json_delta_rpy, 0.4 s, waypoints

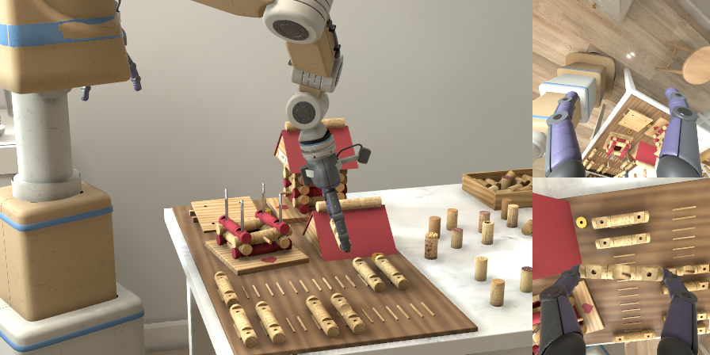R 386 -391 107, 21 -13 -97, -54 -84 0, 113, tips 0 -65 147, 0 65 147. L 299 301 270, 0 0 -100, 98 17 0, 126, tips 0 75 146, 0 -74 147. Base. Camera -611 -1517 658, 57 77 -29, 80 -60 -1

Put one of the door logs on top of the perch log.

{"right": {"position": {"x": -15.7, "y": 67.5, "z": 34.1}, "rotation": {"roll": -0.2, "pitch": 0.2, "yaw": -26.3}, "grip": 0.78, "thumb": {"thumb_x": 0.0, "thumb_y": 37.2, "thumb_z": 0.3}, "index": {"index_x": 0.0, "index_y": -57.4, "index_z": -4.8}}, "left": {"position": {"x": 0.2, "y": 0.3, "z": -0.1}}, "base": {"forward": 0.0, "left": -0.1, "turn_left": 0.0}}
